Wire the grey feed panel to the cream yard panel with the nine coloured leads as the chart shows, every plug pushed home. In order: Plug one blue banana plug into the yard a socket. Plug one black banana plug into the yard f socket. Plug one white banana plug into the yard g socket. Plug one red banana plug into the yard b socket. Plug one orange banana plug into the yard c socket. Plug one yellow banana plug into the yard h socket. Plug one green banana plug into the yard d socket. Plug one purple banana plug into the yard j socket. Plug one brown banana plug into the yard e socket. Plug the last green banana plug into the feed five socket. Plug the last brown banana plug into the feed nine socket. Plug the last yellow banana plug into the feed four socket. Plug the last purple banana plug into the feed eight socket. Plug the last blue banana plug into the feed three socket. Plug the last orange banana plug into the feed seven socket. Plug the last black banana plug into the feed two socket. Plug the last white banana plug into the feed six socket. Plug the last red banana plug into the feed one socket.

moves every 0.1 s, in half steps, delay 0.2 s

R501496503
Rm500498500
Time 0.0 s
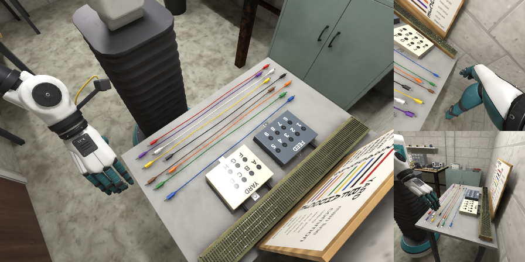C561 R442621292500600500561500421096t515488623i521606624m504606625r487607622l472604602e370520334

Ri498500500m500481499r500489501l500498501
Ri496500500m500456485r500458494l502476507
Ri495500500m502444462r502436467l506446496
Rm502458456r503448447l507438468
Ri498500500m502481468r502475456l504461454
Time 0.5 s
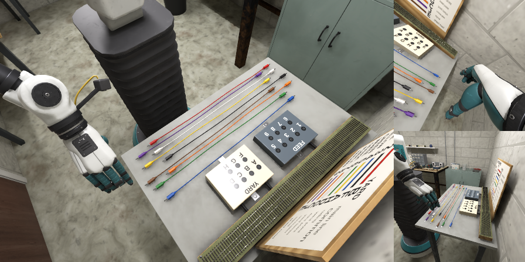C561 R442621292500600500561500421081t515488623i517606624m504562610r488564614l474578609e370520334

Rl502488462
R501498503m500499493l500500484
Rm500500495r500501495l501500495
hold
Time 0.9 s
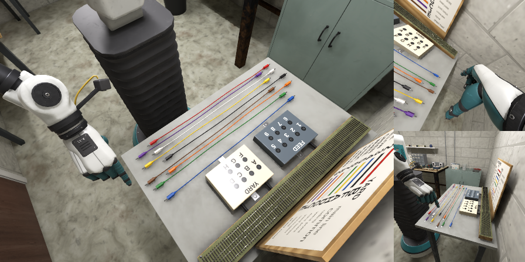C561 R442621292500600500561500421071t515488623i516605624m506543578r490539571l479539562e370520334

R498494499498498499500
R496492494496498500500l500501499
R490488487493496501500
R485486483488494502500
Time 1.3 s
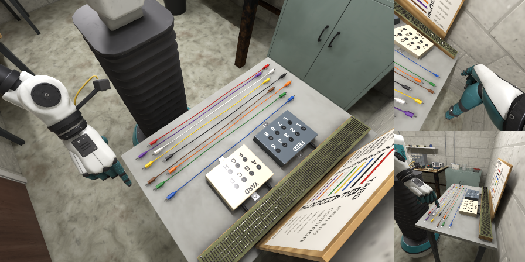C561 R442621291500600499562499421072t515488623i516605624m506544574r490540567l479539560e368520334

R481482479487492501500
R477480473482490501500
R470478468480488502500
R465478464480488502500
